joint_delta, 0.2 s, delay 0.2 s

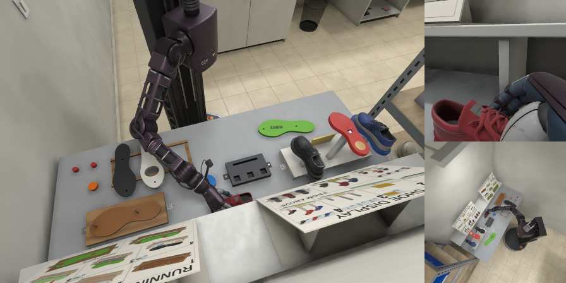R joints 7 53 -3 85 66 -27 35, 558 -399 836, 53 50 -68, 80 -55 23, 34, tips 13 16 104, 18 64 105, 4 61 105, -10 62 102, -23 70 92. Torso joints 604. Base. Camera 689 -618 1640, -37 39 -84, 77 64 -4

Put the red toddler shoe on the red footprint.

R501503503506495494509484t501509499i500496500m500496499r500499499 B500500500
